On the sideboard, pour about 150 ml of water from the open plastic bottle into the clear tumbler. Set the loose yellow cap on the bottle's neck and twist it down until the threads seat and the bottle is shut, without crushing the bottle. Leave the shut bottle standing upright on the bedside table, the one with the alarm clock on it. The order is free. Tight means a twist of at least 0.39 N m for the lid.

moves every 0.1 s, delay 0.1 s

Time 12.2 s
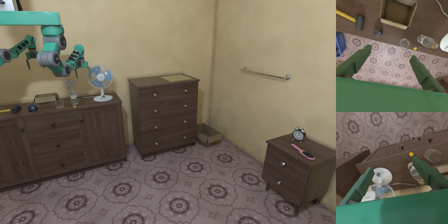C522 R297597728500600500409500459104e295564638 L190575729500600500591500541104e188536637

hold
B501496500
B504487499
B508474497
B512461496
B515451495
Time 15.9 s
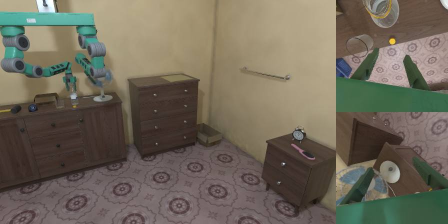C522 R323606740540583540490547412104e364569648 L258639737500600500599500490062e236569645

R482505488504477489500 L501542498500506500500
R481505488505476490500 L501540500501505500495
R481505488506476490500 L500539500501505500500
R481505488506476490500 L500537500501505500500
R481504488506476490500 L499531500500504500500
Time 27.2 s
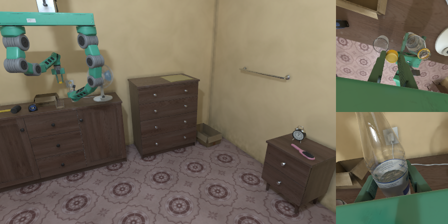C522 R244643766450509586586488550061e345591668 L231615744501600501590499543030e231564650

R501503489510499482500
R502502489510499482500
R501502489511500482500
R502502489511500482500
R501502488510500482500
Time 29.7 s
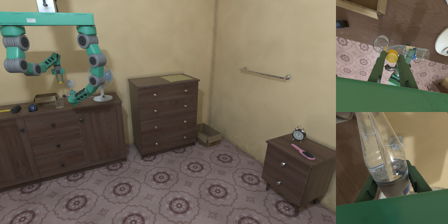C522 R249642755456500590496400498062e349590667 L231615744501600501590499543030e231564650

R500493500503500495500
R500495500
hold
hold
hold
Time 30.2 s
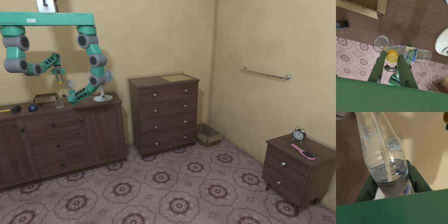C522 R249640755456499590492400495061e350589667 L231615744501600501590499543030e231564650

hold
hold
hold
hold
hold
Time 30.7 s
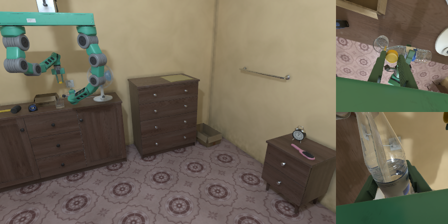C522 R249640755456499590492400495061e350589667 L231615744501600501590499543030e231564650

hold
hold
hold
hold
hold
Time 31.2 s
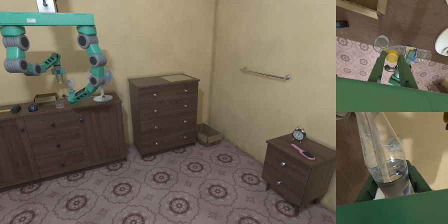C522 R249640755456499590492400495061e350589667 L231615744501600501590499543030e231564650

hold
hold
hold
hold
hold
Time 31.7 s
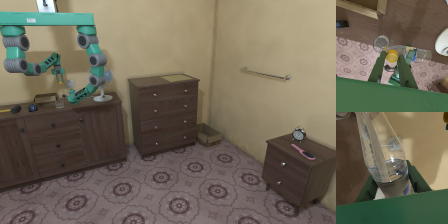C522 R249640755456499590492400495061e350589667 L231615744501600501590499543030e231564650

hold
hold
hold
hold
hold
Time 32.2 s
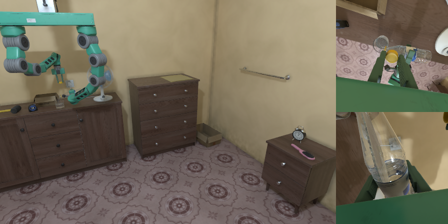C522 R249640755456499590492400495061e350589667 L231615744501600501590499543030e231564650

hold
hold
hold
hold
R500501500500500501500
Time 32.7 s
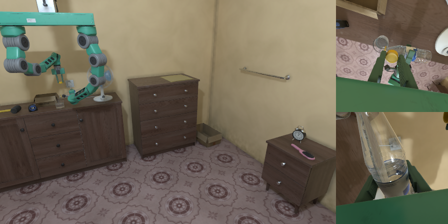C522 R249640755456499590492400495061e350589667 L231615744501600501590499543030e231564650

R500508500496500506500
R500516499493500513500
R500520500491500517500
R499519500490500518500
R499514500489500518500
